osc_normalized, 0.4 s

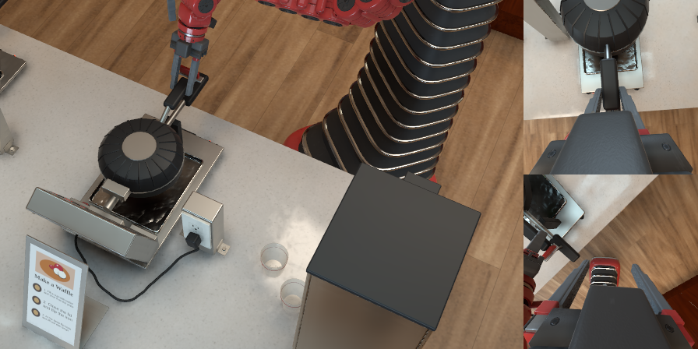R 642 -51 1147, 0 0 -100, -3 -100 0, 80. L 665 141 1056, 30 30 -91, 71 -71 0, 32. Camera 892 1288 2493, -20 -50 -84, -95 32 3

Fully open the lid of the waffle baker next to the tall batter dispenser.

[0.000, 0.000, 0.000, 0.000, 0.000, 0.000, -1.00, 0.089, 0.095, 0.461, 0.185, -0.174, 0.001, 0.35]
